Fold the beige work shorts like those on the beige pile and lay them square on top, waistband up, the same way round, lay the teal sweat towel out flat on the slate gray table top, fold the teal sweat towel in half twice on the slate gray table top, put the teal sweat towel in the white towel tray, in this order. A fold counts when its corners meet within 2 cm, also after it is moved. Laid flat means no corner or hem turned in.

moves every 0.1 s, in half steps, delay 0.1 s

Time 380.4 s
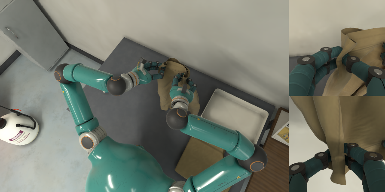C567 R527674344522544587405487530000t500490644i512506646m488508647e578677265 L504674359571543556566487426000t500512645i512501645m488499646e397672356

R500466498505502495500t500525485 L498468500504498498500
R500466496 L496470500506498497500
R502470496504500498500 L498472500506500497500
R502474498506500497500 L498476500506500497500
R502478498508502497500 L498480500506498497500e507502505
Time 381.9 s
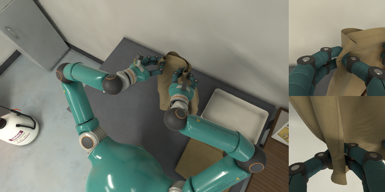C567 R527663344524537590405489530000t500490644i512506646m488508647e576672264 L504663358573536559566489425000t500512645i512501645m488499646e400671356

hold
hold
hold
hold
hold
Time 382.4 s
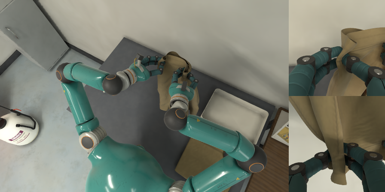C567 R527663344524537590405489530000t500490644i512506646m488508647e576672264 L504663358573536559566489425000t500512645i512501645m488499646e400671356

hold
hold
hold
hold
hold
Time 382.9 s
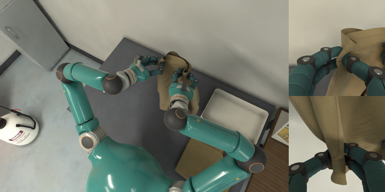C567 R527663344524537590405489530000t500490644i512506646m488508647e576672264 L504663358573536559566489425000t500512645i512501645m488499646e400671356

hold
hold
hold
hold
hold
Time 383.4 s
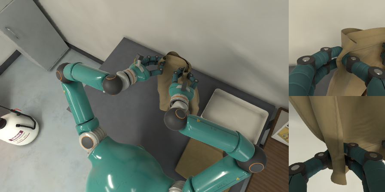C567 R527663344524537590405489530000t500490644i512506646m488508647e576672264 L504663358573536559566489425000t500512645i512501645m488499646e400671356

hold
hold
hold
hold
hold
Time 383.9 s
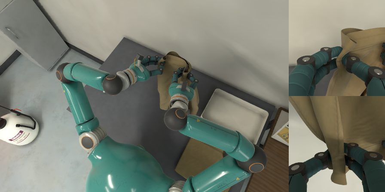C567 R527663344524537590405489530000t500490644i512506646m488508647e576672264 L504663358573536559566489425000t500512645i512501645m488499646e400671356

hold
hold
hold
hold
hold
hold
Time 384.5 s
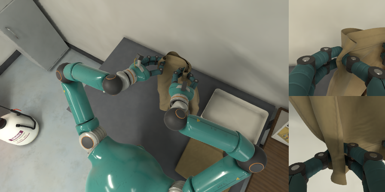C567 R527663344524537590405489530000t500490644i512506646m488508647e576672264 L504663358573536559566489425000t500512645i512501645m488499646e400671356

hold
hold
hold
R502496498504492500500 L498500502500508498500
R504496498506484501500 L496498502499516494500
R504496498508480503500e529522472 L496498502499518492500
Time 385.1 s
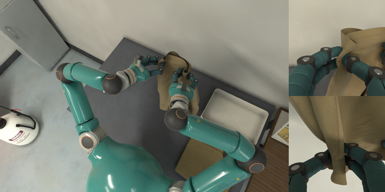C567 R527663343522536591404489527000t500490644i512506646m488508647e577673264 L504663358574535557564489424000t500512645i512501645m488499646e399672357

R504496496508480503500 L496498500501518492500
R503496494508480503500 L496498500501520494500
R502496496506480503500m500476487 L496498500501520494500
R502496498506480503500 L496496502499520492500
R504496498508480503500 L496496500499520492500
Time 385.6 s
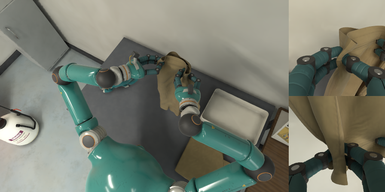C567 R527662343502529596401485506000t500490643i512506646m488508647e585681256 L503662358587529541546485413000t500512645i512501645m488499646e388680357

R502496496508480503500 L496498500501520492500
R501494494508480501500 L496498498501520494500
R502496496508480501500 L496498498499520494500
R504496496506480503500 L498498500499520492500
R502496496506480503500 L498498500501520492500
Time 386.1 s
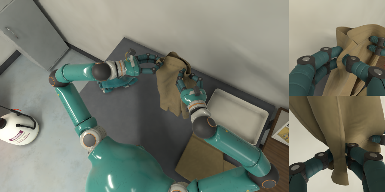C567 R527661342485523596402483489000t500490643i512506646m488508647e590687251 L502661357594523526530483406000t500512645i512501645m488499646e383684357

R502496498508480503500 L498498498501520492500
R502498498508480503500 L496498500499520494500
R502498498506480503500 L496498500499520494500
R500496498506478503500 L498498500499520492500
R500498498506478503500 L498498500501520492500
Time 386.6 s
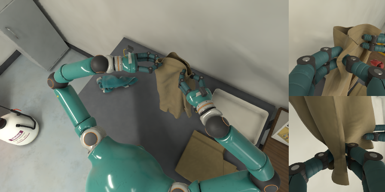C567 R527660341464515592407482467000t500490643i512506646m488507647e594696247 L502661357599516506508481402000t500512645i512501645m488499646e378690357

R502498498508480503500 L500498500501520492500
R502498500508482501500 L500500500501518494500
R500500500504488502500 L500500500500512496500
hold
hold
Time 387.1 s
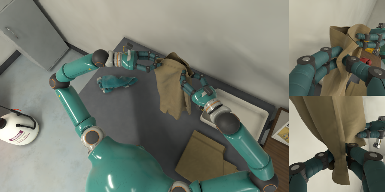C567 R527660340451510587414482453000t500490643i512506646m488507647e595701247 L501660357599510492494481402000t500512645i512501645m488499646e379693358

hold
hold
hold
hold
hold
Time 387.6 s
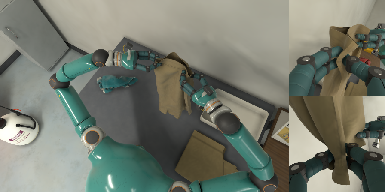C567 R527660340451510586414482453000t500490643i512506646m488507647e595702247 L501660357599510491493481402000t500512645i512501645m488499646e379693358

hold
hold
hold
B498499500
B494495500
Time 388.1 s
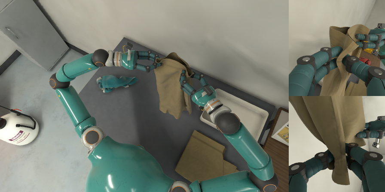C567 R527660340451510586414482453000t500490643i512506646m488507647e595701247 L501660357599510491493481402000t500512645i512501645m488499646e379693358

B488490500
B482485500
B477481500
B473477500
B469473500
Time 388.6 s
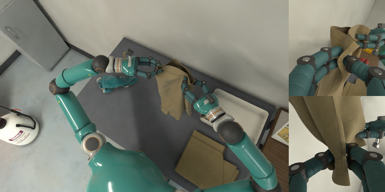C567 R528660331451510586414482453000t500490643i512506646m488507647e596701238 L502660347599510491493481402000t500512645i512501645m488499646e380693348

B465470500
B461468500
B459466500
B458464500
B457463500
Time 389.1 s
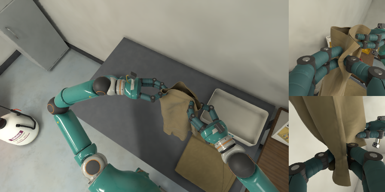C567 R532660302451510586414482453000t500490643i512506646m488507647e601702206 L506660318599510491493481402000t500512645i512501645m488499646e384693316

B456463500
B457464500
B458465500
B460466500
B463468501
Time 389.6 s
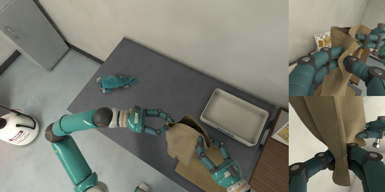C567 R536660271451510586414482453000t500490643i512506646m488507647e604702175 L510660288599510491493481402000t500512645i512501645m488499646e388693286

B466471501
B470474500
B474478500
B479482500
B484487500
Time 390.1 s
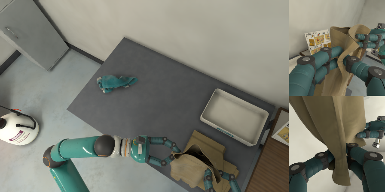C567 R539660249451509586414482453000t500490643i512506646m488507647e607702155 L513660265599510491493481402000t500512645i512501645m488499646e391693265

B489491500
hold
hold
hold
hold
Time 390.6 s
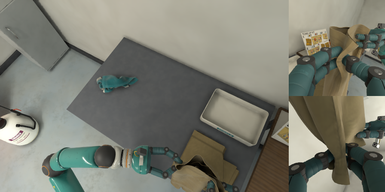C567 R539660244451510586414482453000t500490643i512506646m488507647e608701151 L514660261599510492494481402000t500512645i512501645m488499646e391693262

hold
hold
R504500504500502500500 L504500504500498500500
R509500509500504500500 L507502511500496502500
R512500513498506500500 L512500513500494502500
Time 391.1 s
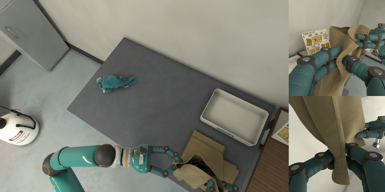C567 R540660245451510587413482453000t500490643i512506646m488507647e608701151 L514660261599510492494481402000t500512645i512501645m488499646e391693262

R514500513498506498500 L514500513500494502500
R514500513500506498500 L514500515500494500500
R516500516500506500500 L514502516500494500500
R518500518500506500500 L516502518500494502500
R520500520500506500500 L518500520500496502500
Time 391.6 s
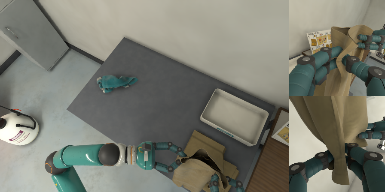C567 R544660249457511589411482459000t500490643i512506646m488507647e607701153 L518661266599511498500482402000t500512645i512501645m488499646e395691264

R520500520498504500500 L519500522500496502500
R520500520498504498500 L519502524500494500500
R523500522500506498500 L521502524500494500500
R525500521500506500500 L521500524500494502500
R527502523500506500500 L521502524500494502500
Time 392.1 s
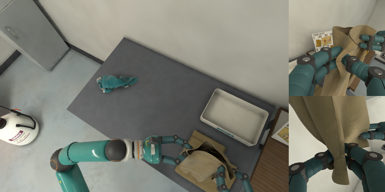C567 R549661255460513591409483463000t500490643i512506646m488507647e607701155 L523661271599512502504482402000t500512645i512501645m488499646e400691266

R527502525500506500500 L521502526500494500500
R525502525500506500500 L521500528500494500500
R527500523500506500500 L523500527502494502500
R529500523498506498500 L523502527502494502500e521490504
R529500523498506498500 L523502527500494502500
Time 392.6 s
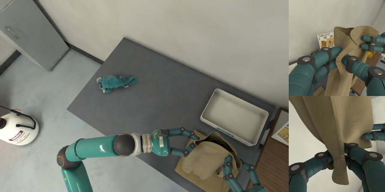C567 R556661262465513593407483467000t500490643i512506646m488508647e606702158 L530661278599514507510482402000t500512645i512501645m488499646e407690269

R527500525500506500500 L521500528500494500500
R529500525500508500500 L522502530500494500500
R529500525500508500500e497496508 L522502530500494502500
R527498523500506500500e497496508 L521500528500494502500
R529498521500506500500e497496510 L519500528500494502500
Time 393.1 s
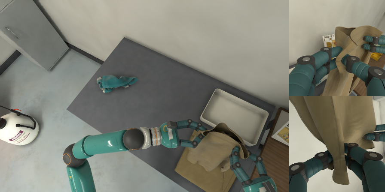C567 R564662270471515594405483473000t500490643i512506646m488508647e604701162 L538662286598515513515483403000t500512645i512501645m488499646e415688270

R529500521500506500500e497496510 L519502528500494502500
R527498521500508498500 L519502528500494500500
R527498521 L517502526500494500500
R526498519500506500500 L515502526500494502500
R526498517500508500500 L515500524502494502500
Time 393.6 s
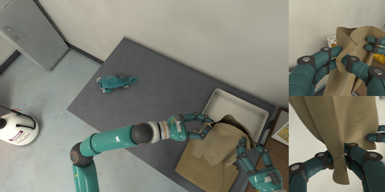C567 R571662276475516595404484478000t500490643i512506646m488508647e603701166 L544662293597516517520483403000t500512645i512502645m488499646e423688271

R524498517500508500500 L515500522502492502500m500520487
R522498516500508500500 L513500523500492502500
R524498513500508500500 L511500523500494500500
R521498512500506500500 L509502521500494500500
R519498510500506500500 L506502519500494502500
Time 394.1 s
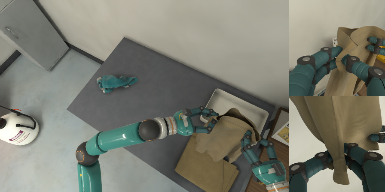C567 R575663281480517597403484483000t500490643i512506646m488508647e601700168 L549662298596517522524484404000t500512645i512502645m488499646e427687272

R517498508500508500500m500475486 L506500515500492502500
R517496506500508500500 L504500514
R515496504500508498500 L501500512500494500500
L497500510
hold
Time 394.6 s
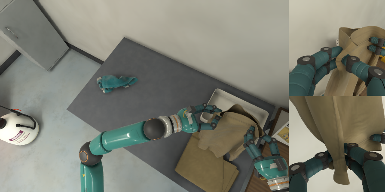C567 R578663284486518597402485489000t500490643i512506646m488508647e600699171 L552663301595518526529484406000t500512645i512502645m488499645e431686271

hold
hold
hold
hold
hold
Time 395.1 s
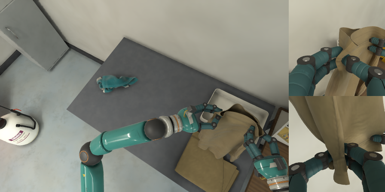C567 R579663284486518597402485489000t500490643i512506646m488509647e600699171 L552663301595518527530484406000t500512645i512502645m488499645e431686271

hold
hold
hold
hold
hold
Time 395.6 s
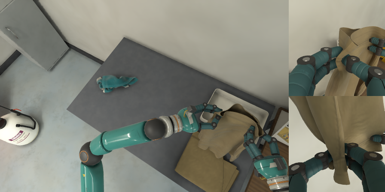C567 R578663284486518597402485489000t500490643i512506646m488509647e600699171 L552663301595518527530484406000t500512645i512502645m488499645e431686271

hold
hold
hold
hold
hold
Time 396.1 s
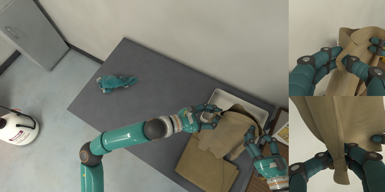C567 R578663284486518597402485489000t500490643i512506646m488509647e600699171 L552663301595518527530484406000t500512645i512502645m488499645e431686271

hold
hold
hold
hold
hold
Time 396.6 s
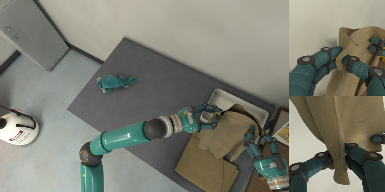C567 R578663284486518597402485489000t500490643i512506646m488509647e600699171 L552663301595518527530484406000t500512645i512502645m488499645e431686271

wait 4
R508498497
R510498501500500502500 L495500511
R513498507 L500502516
R515500510 L502502520
R518500514 L503502524
